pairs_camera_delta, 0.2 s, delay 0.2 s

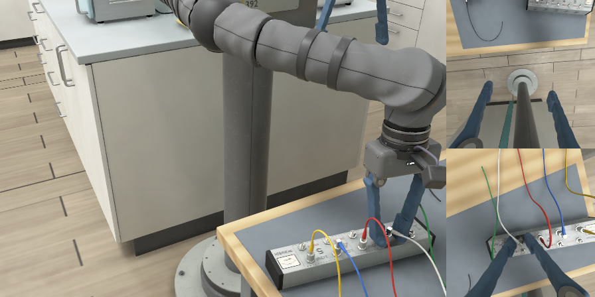R 264 135 721, 3 89 45, -97 14 -21, 20. L 253 -216 901, 1 86 52, -98 11 -17, 124. Camera 546, -1 -86 -52

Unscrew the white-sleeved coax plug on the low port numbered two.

R: position x=+0 y=+0 z=+0 rotation rx=+0.4 ry=+31.7 rz=+19.1 grip=-20 | L: position x=+0 y=+0 z=+0
